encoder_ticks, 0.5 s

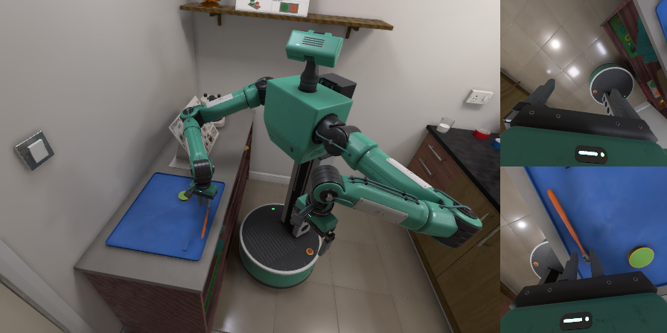R joints 70 19 -88 96 -109 87 -143, 535 -4 74, 0 0 -100, 65 -76 0, 22. L joints 11 86 6 127 97 -106 38, 390 449 313, 0 0 -100, 0 -100 0, 110. Torso joints 659. Base. Camera 783 695 900, -44 -64 -63, -85 52 7
2847,2266,1041,3142,805,3037,422,22,2169,3032,2120,3489,3156,845,2478,110,659,0,0,2048

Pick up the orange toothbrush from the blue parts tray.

2840,2190,1005,3036,799,2990,215,22,2170,3032,2120,3490,3157,846,2480,110,659,0,0,2048
